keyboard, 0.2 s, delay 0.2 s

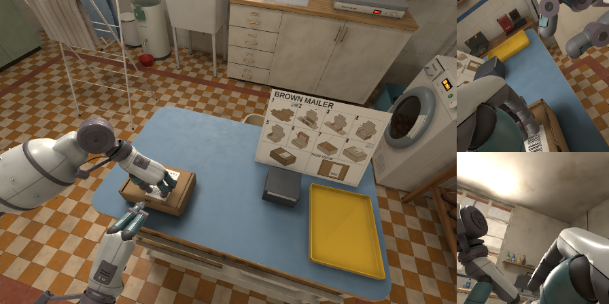R -204 529 205, 15 40 90, 39 -86 32, 6, tips 22 39 154, 24 77 155, 9 54 93. L -209 636 327, 0 100 0, -99 0 17, 30, tips 21 -33 153, 30 -83 155, 6 -83 154. Base. Camera 730, 4 79 61, 100 -5 0

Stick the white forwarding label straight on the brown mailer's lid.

-
